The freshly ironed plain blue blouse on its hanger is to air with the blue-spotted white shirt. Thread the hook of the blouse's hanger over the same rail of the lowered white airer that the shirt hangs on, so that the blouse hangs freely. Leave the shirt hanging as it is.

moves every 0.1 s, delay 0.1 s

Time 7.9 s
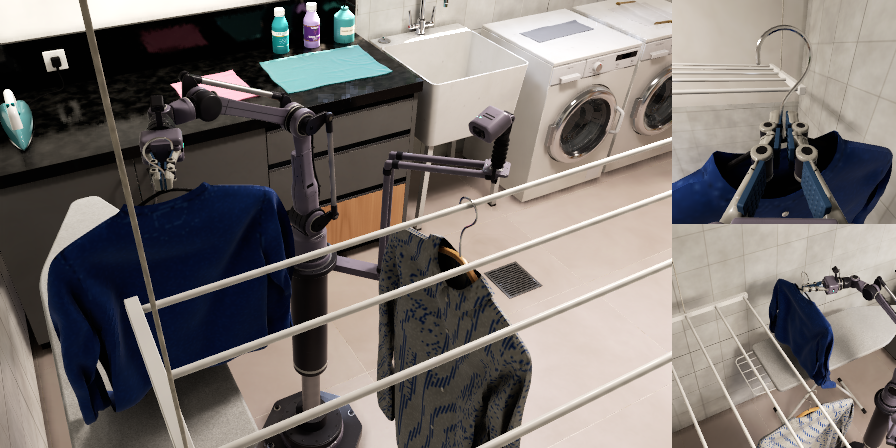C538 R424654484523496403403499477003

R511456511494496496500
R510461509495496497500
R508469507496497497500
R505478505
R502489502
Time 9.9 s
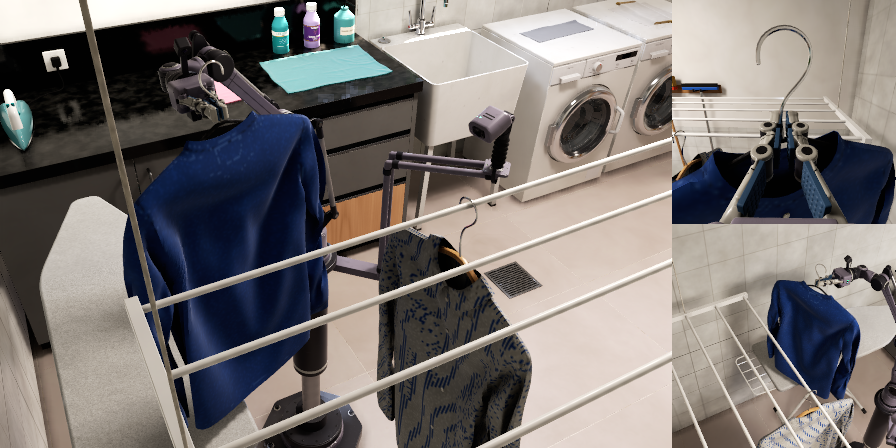C538 R449629494551486415415504448003

R518500502501493501500
R518501502500493501500
R519502501500493500500
R519504501500493500500
R519507501500493501500
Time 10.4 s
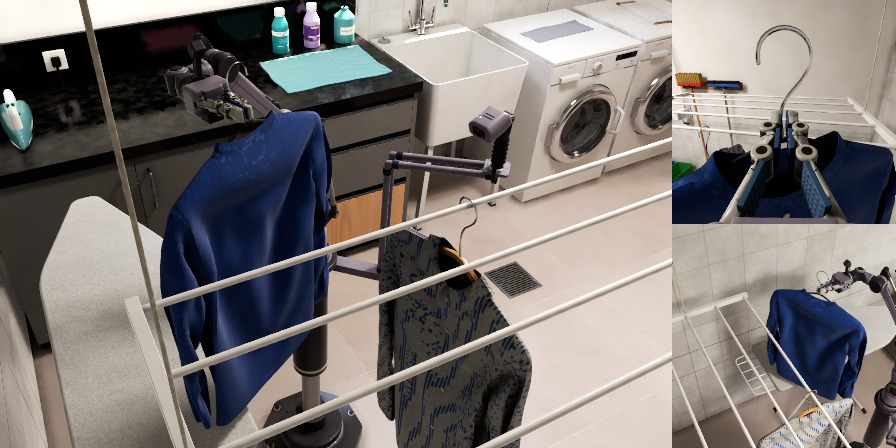C538 R460630494562487422422503437003

R518510500500493501500
R518512500501493501500
R519515500501493501500
R518517500500493501500
R519518500500493501500
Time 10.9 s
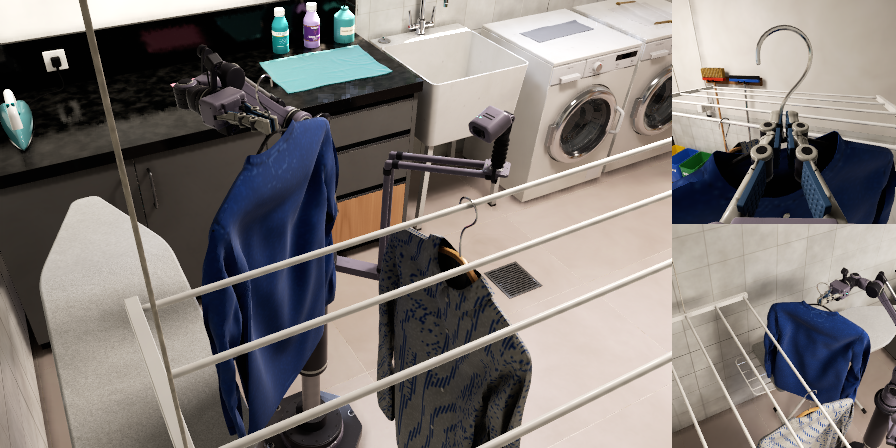C538 R470636494571488431431503428003

R519520499501494501500
R518521497501494501500
R518522496500493501500
R518522495500493501500
R518523493501493501500
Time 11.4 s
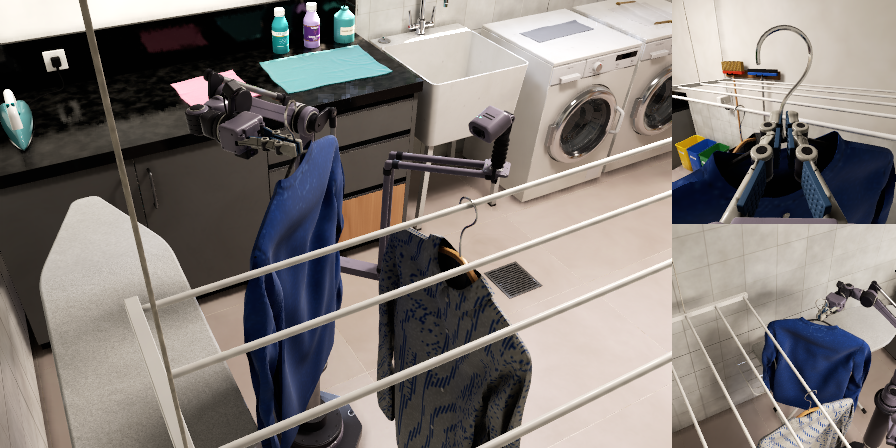C538 R481647493580489441440502420003

R518523491501493501500
R517524489500494501500
R516525487500494501500
R515527484500493501500
R515528482500493501500
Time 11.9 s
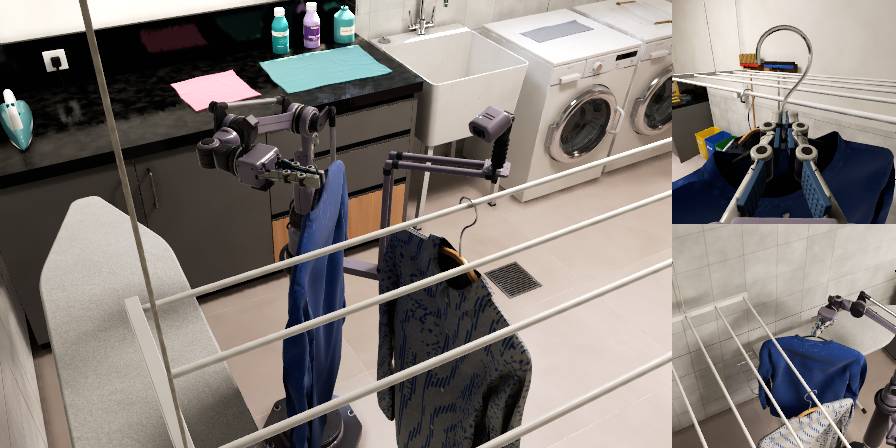C538 R490661488587491451451502413003

R514529480500494501500
R513530478501495501500
R510529477501495501500
R508528476500495501500
R507527477500496501500
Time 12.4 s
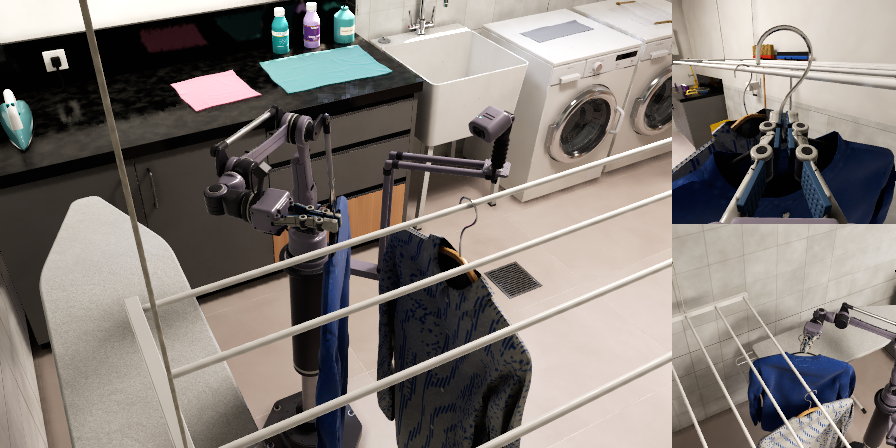C538 R498677476592492461461502408003

R506526477500497501500
R505524477500497501500
R503522479500497500500
R502518483500498500500
R502513487
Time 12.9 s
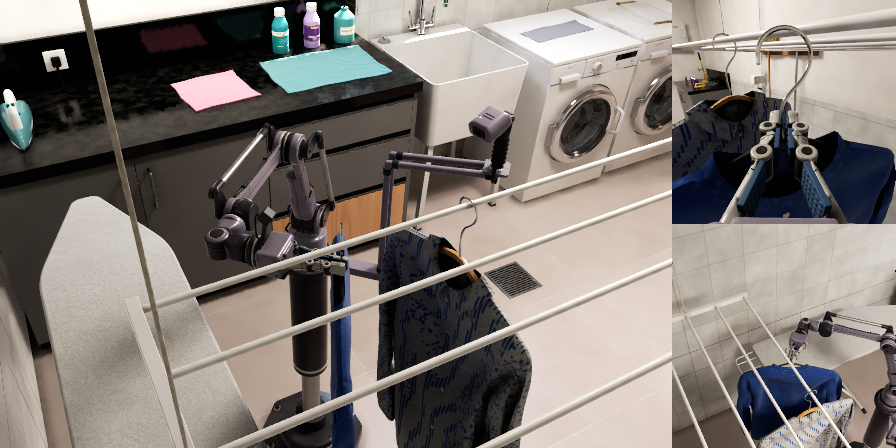C538 R501691463594493468468501405003

R501506493
R500502498
hold
hold
R504498494501500499500
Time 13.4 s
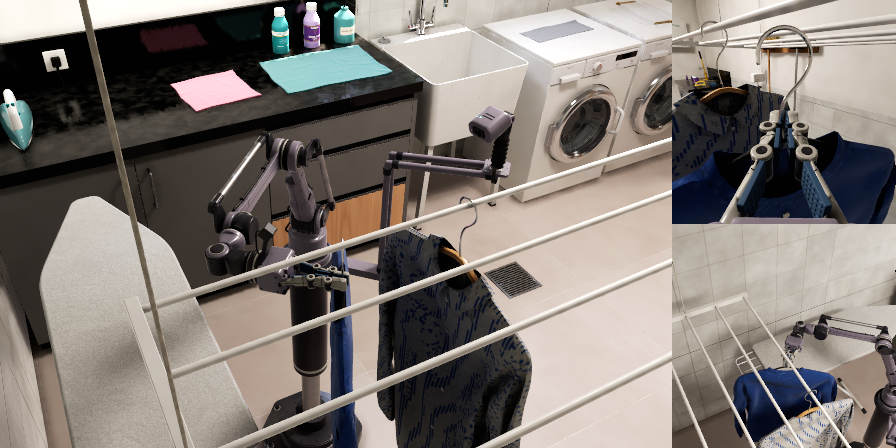C538 R501695460595493468468501405003

R509498487501500497500
R512498483500500496500
R513497481500500496500
R513494481500500497500
R512492481500501498500
